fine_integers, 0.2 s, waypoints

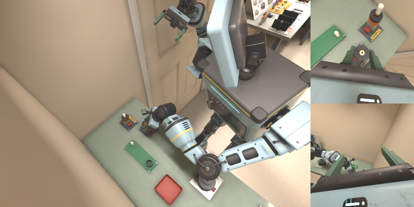R 192 -366 1364, 89 46 -7, 44 -79 44, 110. L 442 -223 947, 46 -41 -79, -67 -75 0, 43. Camera 579 267 1841, -23 -53 -82, -86 50 -8
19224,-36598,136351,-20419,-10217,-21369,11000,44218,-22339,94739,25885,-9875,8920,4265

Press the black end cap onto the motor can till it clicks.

19212,-36572,136382,-20411,-10222,-21375,11000,44150,-22393,94946,25893,-9927,8817,3264
